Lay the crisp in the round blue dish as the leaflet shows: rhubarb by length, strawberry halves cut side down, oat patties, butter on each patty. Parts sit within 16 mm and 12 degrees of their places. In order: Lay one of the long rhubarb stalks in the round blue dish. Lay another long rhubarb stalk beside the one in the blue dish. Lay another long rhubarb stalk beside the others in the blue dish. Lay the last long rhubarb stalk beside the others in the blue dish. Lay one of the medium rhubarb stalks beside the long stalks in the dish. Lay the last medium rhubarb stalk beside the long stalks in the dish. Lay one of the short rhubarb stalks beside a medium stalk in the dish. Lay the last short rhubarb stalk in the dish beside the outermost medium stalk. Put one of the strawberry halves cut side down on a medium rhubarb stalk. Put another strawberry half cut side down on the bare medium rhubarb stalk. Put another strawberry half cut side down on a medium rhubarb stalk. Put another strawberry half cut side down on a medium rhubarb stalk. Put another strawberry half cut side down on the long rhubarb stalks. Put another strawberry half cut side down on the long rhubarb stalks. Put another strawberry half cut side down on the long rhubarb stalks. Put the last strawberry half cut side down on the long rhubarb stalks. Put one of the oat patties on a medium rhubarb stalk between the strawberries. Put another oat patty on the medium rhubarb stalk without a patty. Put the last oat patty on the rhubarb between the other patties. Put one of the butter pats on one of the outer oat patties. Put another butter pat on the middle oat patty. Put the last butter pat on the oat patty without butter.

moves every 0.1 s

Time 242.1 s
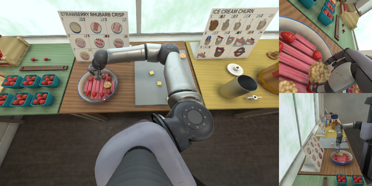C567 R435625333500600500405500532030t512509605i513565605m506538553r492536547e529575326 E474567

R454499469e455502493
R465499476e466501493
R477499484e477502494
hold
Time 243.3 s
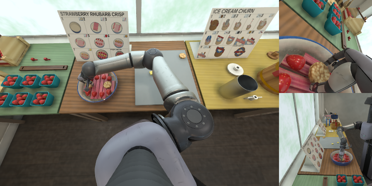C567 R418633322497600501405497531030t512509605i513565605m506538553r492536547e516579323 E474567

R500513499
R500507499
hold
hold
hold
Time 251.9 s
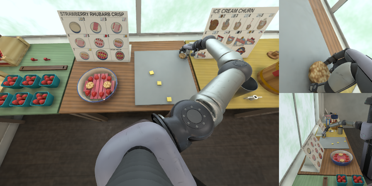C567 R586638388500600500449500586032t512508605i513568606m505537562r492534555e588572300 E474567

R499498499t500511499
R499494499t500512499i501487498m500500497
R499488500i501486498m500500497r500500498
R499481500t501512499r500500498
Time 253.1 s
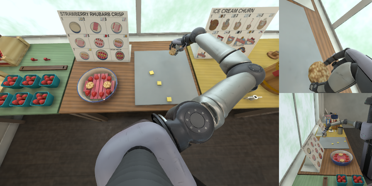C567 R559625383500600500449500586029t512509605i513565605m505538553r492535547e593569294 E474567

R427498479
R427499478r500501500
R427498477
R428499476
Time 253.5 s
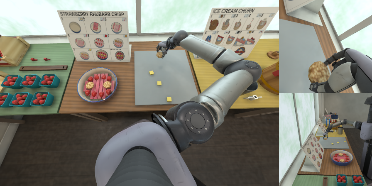C567 R535624377500600500449500586030t512509605i513565605m505538553r492536547e590568297 E474567

R429499475
R429499473
R429499472
R430499470
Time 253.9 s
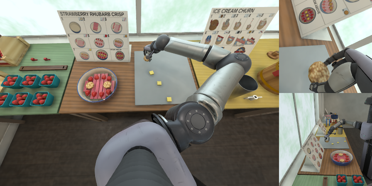C567 R512624369500600500449500586030t512509605i513565605m505538553r492536547e584567305 E474567

R431499469
R432499468
R432499466
R433499465
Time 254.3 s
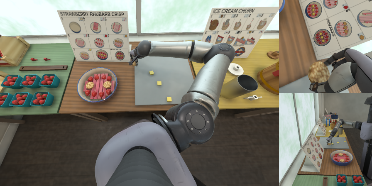C567 R490624359500600500449500586030t512509605i513565605m505538553r492536547e572565315 E474567

R434499463
R435499462
R435500461
R436500460
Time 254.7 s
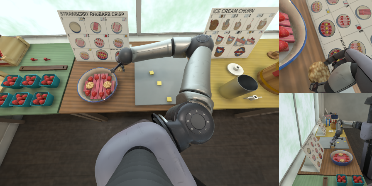C567 R468624347500600500449500586030t512509605i513565605m505538553r492536547e555564323 E474567

R437499458
R437499457
R439499457
R442499458
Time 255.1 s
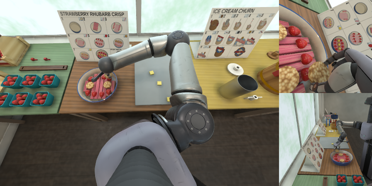C567 R448624334500600500449500586030t512509605i513565605m505538553r492536547e533562326 E474567

R451499462
R462499470
R476499480
R487499489
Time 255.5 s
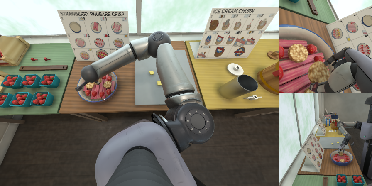C567 R434624324500600500449500586030t512509605i513565605m505538553r492536547e518562324 E474567

hold
hold
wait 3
R501500499
hold
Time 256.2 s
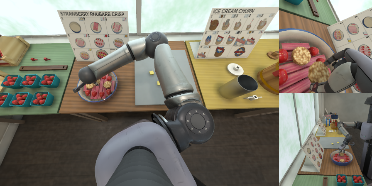C567 R433624323500600500449500586030t512509605i513565605m505538553r492536547e516562324 E474567

hold
hold
R500512499501499500500
R500524499502499500500t502513499
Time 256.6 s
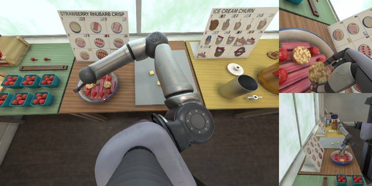C567 R433625323500600500449500586030t512509605i513565605m505538553r492536547e516562324 E474567

R500530499
R500528499
R500520499501500500500
R500513499
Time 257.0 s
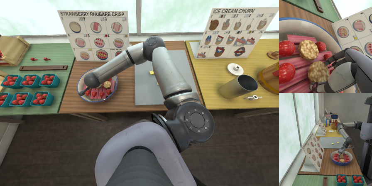C567 R433634323500600502448498585030t513509605i513565605m505538553r492536547e515566324 E474567

hold
R500503499
hold
hold
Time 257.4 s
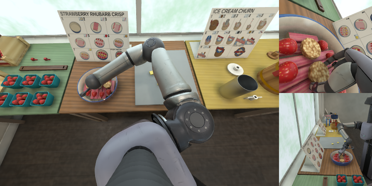C567 R433636323500600502448498585030t513510605i513565605m505538553r492536547e514567324 E474567

R500499499t500509499i500492499
R500498499t500503500i500497500
R500495499t500499500i500501500
R500490499t500498500i500502500e503499501
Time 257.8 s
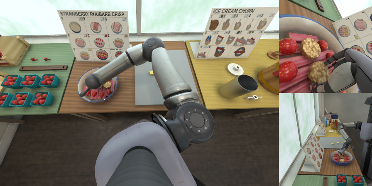C567 R433635323500600502448498585032t513508605i513567605m505538553r492536547e514567323 E474567

R500484500t500497500i500503500
R502479501t500496500i500503500
R514477506500499500500t500496500i500506500m500499504r500499504
R528478512500498500500t499498500m500498506
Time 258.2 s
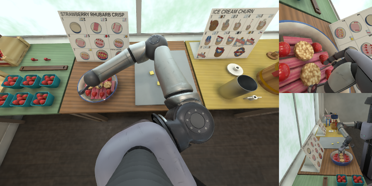C567 R436629324500600502448498585038t513504605i513572605m505537555r492535549e517565324 E474567

R544482518500496500500m500499506r500499505
R556487521500494500500m500500505r500499504e565491505
R563492521500492500500m500500504r500499504e574494500
R566495520500490499500e579498494
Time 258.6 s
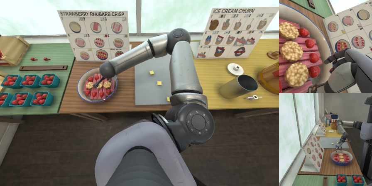C567 R453624331499600502442498581039t512504605i513574605m505536562r492534555e536560326 E474567

R567496517500488499500
R568498513499486499500
R569499510499485500500
R569499507499483500500
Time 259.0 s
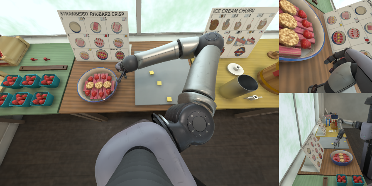C567 R476624336500600502430499571039t512504605i513574605m505536562r492534555e562560320 E474567

R569499503500482499500
R569499500500480499500
R568500497500478499500
R568500494499477500500
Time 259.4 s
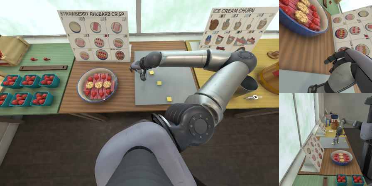C567 R499624336500600501416500554039t512504605i513574605m505536562r492534555e586564303 E474567

R566501491499476500500
R564502488500476500500e534526438
R560504486500475500500
R558506485500475500500
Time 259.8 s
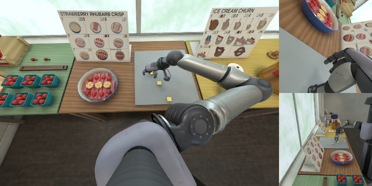C567 R519625332500600501404499530039t512504605i513574605m505536562r492534555e598574283 E474567

R552510485499476499500
R545512486499478499500
R533514489499483499500
R521513493499487499500
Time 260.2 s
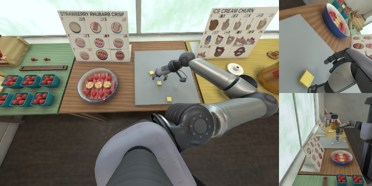C567 R532629328499600500400499509039t512504605i513574605m505536562r492534555e601578271 E474567

R510510496
hold
hold
hold
R499500500500500500500
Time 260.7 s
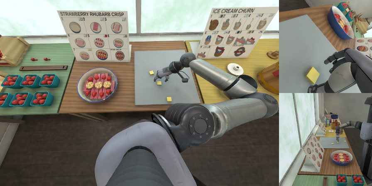C567 R535631327500600500400500502039t512504605i513574605m505536562r492534555e602578271 E474567

R499499500
R499504500t500503500i500495500
R499514500
R498520499t500503500i500495500
R498520500t500503500i500496500
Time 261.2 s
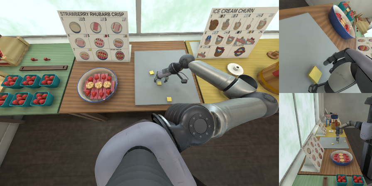C567 R535635327500600500400500502034t512506605i513570605m505536562r492534555e602578271 E474567

R499514500t500503500
R499508500t500503500
Rt500503500
Rt500501500i500498500
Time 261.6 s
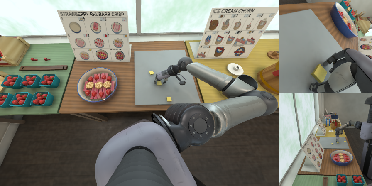C567 R535638327500600500400500502029t512510605i513567605m505536562r492534555e601577272 E474567

Rt501505499i501493499m500500499r500500499
Rt501510499i501489499m500500497r500500497
Rt501511499i501490499
Rt500507500i500498500m500500497
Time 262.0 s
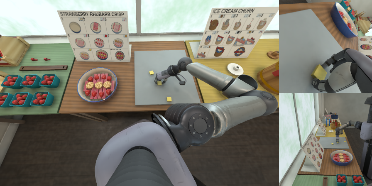C567 R535638327500600500400500502016t513518604i514557604m505536559r492534553e601577272 E474567

Rt499495501i499509501m500500503r500500503
R498500500t499492501i499511501
Rt499491500
Rt500493500
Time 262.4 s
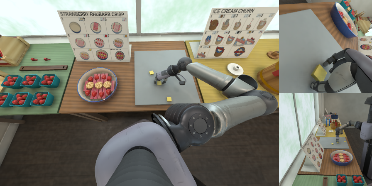C567 R535638327500600500400500503027t512511605i513566605m505536563r492534556e601577273 E474567

Rt500495500
R499500500t500506500i500495500
Rt500506500
hold
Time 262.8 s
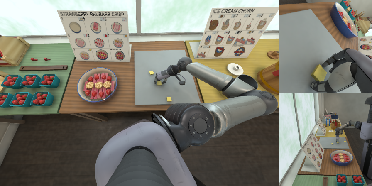C567 R534638327500600500400500503024t512514605i513563606m505536563r492534556e601577273 E474567

Rt500505500i500494500
Rt500505500i500494500
Ri500494500
Rt500505500i500493500
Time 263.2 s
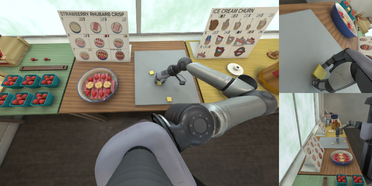C567 R534638327500600500400500502016t512518605i513558606m505536563r492534556e601577273 E474567

Rt500505500i500493500
Rt500501500
Rt500505499i501493498m500500499r500500499
Rt501509498i502490497m500500498r500500498
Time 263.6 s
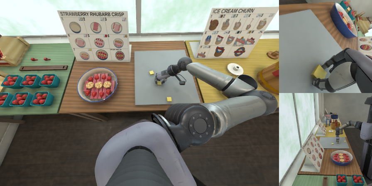C567 R534638327500600500400500502014t512519605i512556606m505536562r492534555e601577273 E474567

Rt501513497i502488496m500500497r500500497
R500499500m500500497
R499495500t501514496i502487496m500500497r500500498
R499490500m500500497r500500498
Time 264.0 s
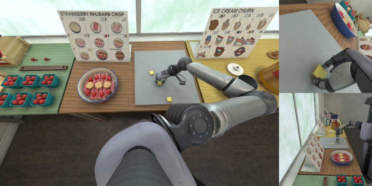C567 R535638327500600500400500503013t513520605i513555605m505537559r492534553e601577272 E474567

R499484500t501513497r500500498
R495478499m500500497r500500498
R483473498
R467472498m500500498r500500498
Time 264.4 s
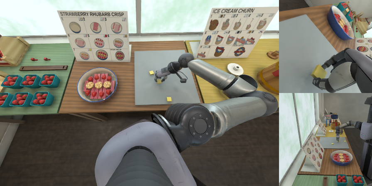C567 R532630327500600500400500503013t513520604i513555605m506537555r492534550e601577272 E474567

R449476498500499500500m500500498r500500498
R437483497
R430489497
R427493496500499500500m500501499r500501499
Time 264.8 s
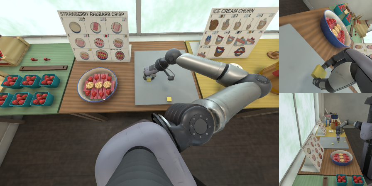C567 R512625327500600500400500502013t513520604i513555605m506537554r492534548e597572286 E474567

R426496495
R426498495500499501500
R426499495
R426500495500499501500r500501499
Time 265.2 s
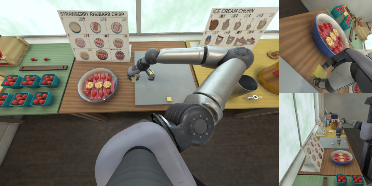C567 R489624326501600500400501501013t513520604i513555605m506538553r492535548e583563306 E474567

R425500495e435481546
R425500495e431485539
R425500495e429489532
R426500496500499501500e428491525
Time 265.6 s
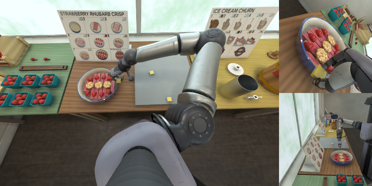C567 R465624324501600500400501500013t513520604i513555605m506538553r492536547e561557320 E474567

R426500496e427497519
R426500496e427500513
R425499496e429504507
R426499496
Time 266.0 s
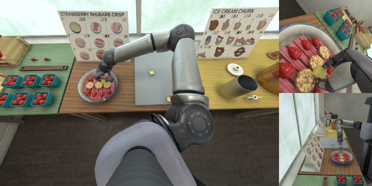C567 R441625323500600499400500499013t513520604i513555605m506538553r492536547e537557325 E474567

R429499496501499501500
R436499496
R450499497
R465500498
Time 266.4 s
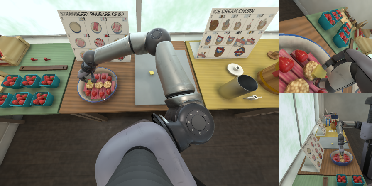C567 R422625322500600500400500498013t513520604i513555605m506538553r492536547e518559324 E474567

R481499499
hold
hold
R499500500
hold
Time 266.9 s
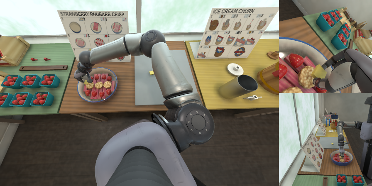C567 R418624322500600500400500498013t513520604i513555605m506538553r492536547e513560323 E474567

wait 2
R500499499
hold
R501498499
Rt502513497
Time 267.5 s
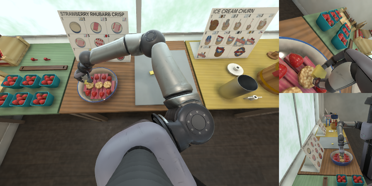C567 R418624322500600500400500498013t513520604i513555605m506538553r492536547e513560323 E474567

hold
hold
R499506498
R499513498e497508500
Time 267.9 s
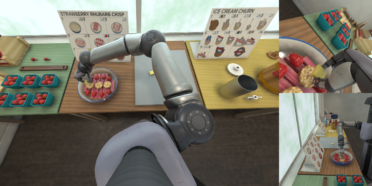C567 R418625322500600500400500498014t513520605i513555605m506538553r492536547e513560323 E474567

R499519498e495512500
R499520499e496513500
R499517499e497512500
R500512499e497508500
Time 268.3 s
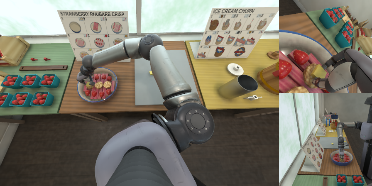C567 R418631322500600500400500498014t513520605i513555605m506538553r492536547e512563323 E474567

R500507499
R500503499
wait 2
R500498499t501507499i501494499
R500497499t499500500i500500501
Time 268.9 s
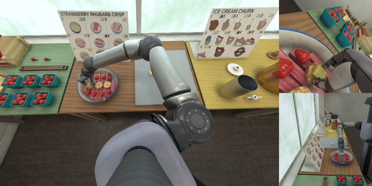C567 R418633322500600500400500498014t513520605i513555606m506538553r492536547e512564323 E474567

R500494499t500499500i500501500
R500490499t500497500i500502499
R500484499t500496500i500503499
R502480499t500495500i500506500m500499502r500499502
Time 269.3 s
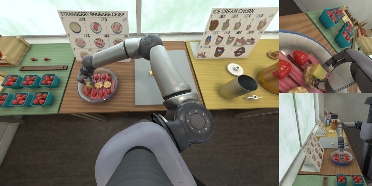C567 R418630322500600500400500498018t513517605i513558605m506538553r492536547e512563323 E474567

R516481503500499500500t500498500i500505500m500500505r500499504
R532485507500497500500t500501500m500500505r500499506e532493508
R549491512500496500500m500500505e548496510
R559494514500495500500m500500504r500499504e557500509
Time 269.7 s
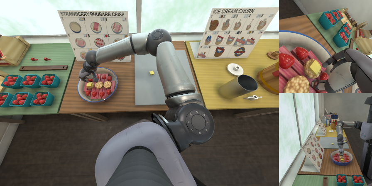C567 R426625324499600500400499496022t513516605i513563605m506537558r492534552e521560325 E474567

R564496515500495499500m500499504r500499503e562501505
R565498515500495499500e564504501
R566499515500495499500e562507497
R566499516500495500500
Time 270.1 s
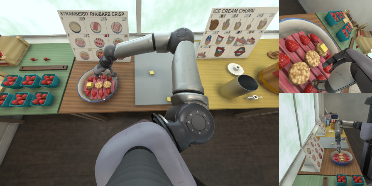C567 R447624330500600500400500490021t513516605i513563605m506536562r492533555e541560325 E474567

R566499516500495499500
R566500516500495499500
R566499516500494499500
R566500515499494499500e553511477
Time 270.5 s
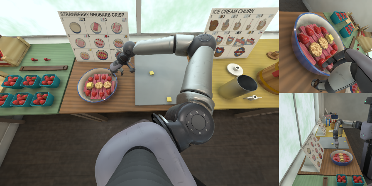C567 R469625335500600501401500485021t513516605i513563605m506536562r492533555e561563321 E474567

R565499515499494500500
R565500515500495500500
R565500516500495500500
R566501516500495499500
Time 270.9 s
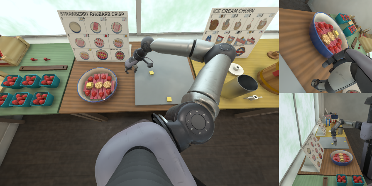C567 R491624340499600500402500479021t513516605i513563605m506536562r492533555e576566312 E474567

R566503516500495499500
R564505516500495499500
R560509515500495499500
R554512513500495499500
